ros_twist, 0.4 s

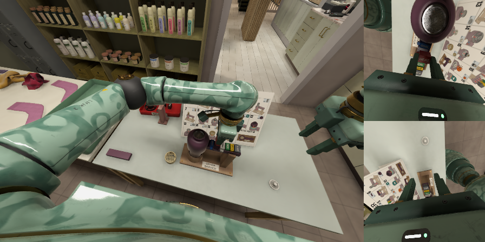R 357 -303 335, -1 1 -100, -100 2 1, 48. L 388 -79 225, 0 0 -100, 100 -1 0, 29. Base. Head 12 52. Camera 122 15 641, 60 13 -79, 21 -98 0

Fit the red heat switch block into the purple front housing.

right_twist: {linear: {x: 0.000, y: 0.000, z: 0.000}, angular: {x: 0.00, y: 0.00, z: 0.00}}
right_gripper: {position: 0.048}
left_twist: {linear: {x: -0.002, y: -0.002, z: -0.033}, angular: {x: -0.02, y: 0.01, z: -0.07}}
left_gripper: {position: 0.000}
cmd_vel: {linear: {x: 0.000, y: 0.000}, angular: {z: 0.000}}
head: {pan: 0.00, tilt: 0.00}
